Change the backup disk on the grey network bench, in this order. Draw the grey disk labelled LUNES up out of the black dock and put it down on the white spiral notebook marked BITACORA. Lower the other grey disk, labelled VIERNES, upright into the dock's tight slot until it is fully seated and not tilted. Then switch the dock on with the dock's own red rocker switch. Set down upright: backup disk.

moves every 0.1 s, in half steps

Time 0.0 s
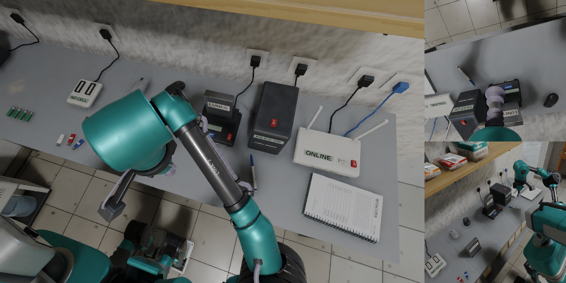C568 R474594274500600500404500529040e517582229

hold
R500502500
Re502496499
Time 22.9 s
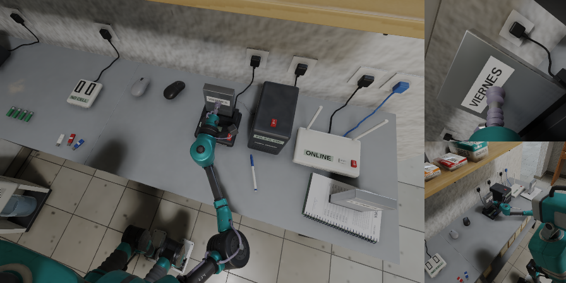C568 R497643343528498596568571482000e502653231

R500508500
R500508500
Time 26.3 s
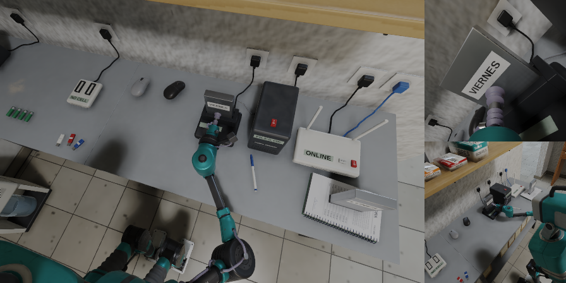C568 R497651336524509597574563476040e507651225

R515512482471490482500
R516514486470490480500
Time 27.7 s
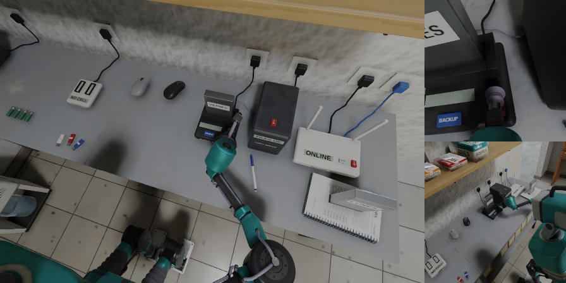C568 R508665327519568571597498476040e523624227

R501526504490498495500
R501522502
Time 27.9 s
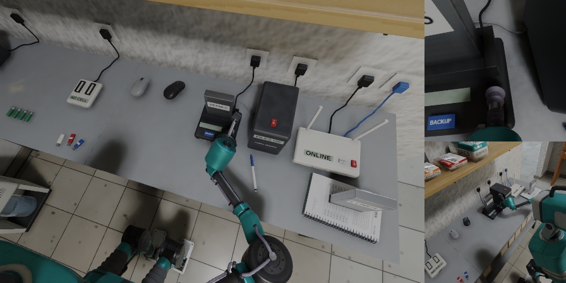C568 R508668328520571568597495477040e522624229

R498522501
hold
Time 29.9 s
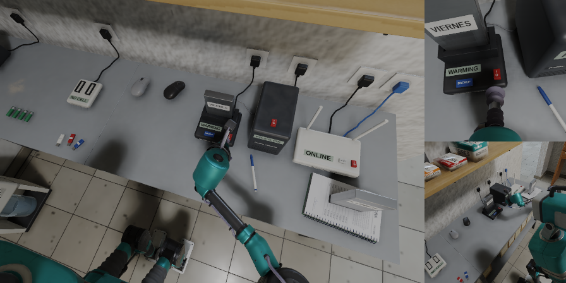C568 R503648311520571568597495477040e528615216

hold
hold
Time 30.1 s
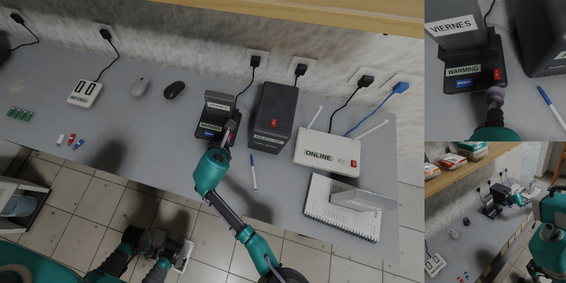C568 R503648311520571568597495477040e528615216

hold
hold
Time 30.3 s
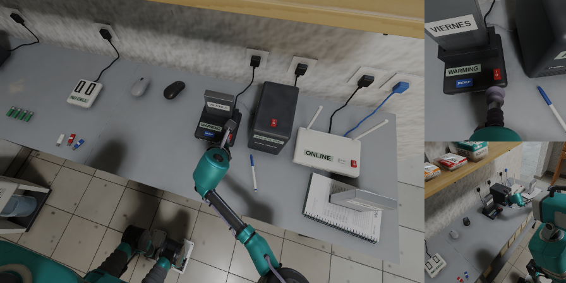C568 R503648311520571568597495477040e528615216

hold
hold
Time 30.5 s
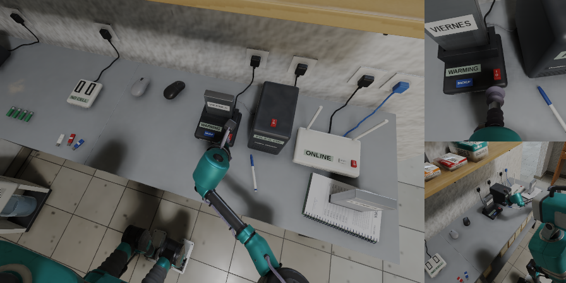C568 R503648311520571568597495477040e528615216

hold
hold
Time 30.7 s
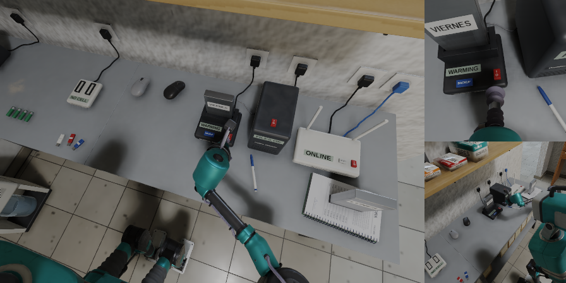C568 R503648311520571568597495477040e528615216

hold
hold
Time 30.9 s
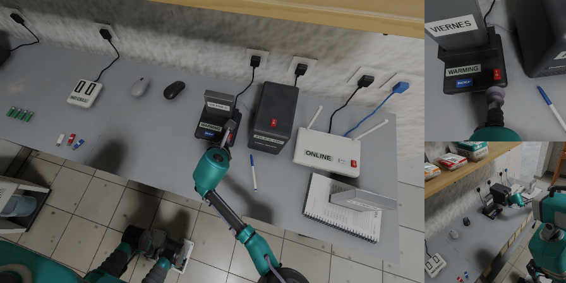C568 R503648311520571568597495477040e528615216

done
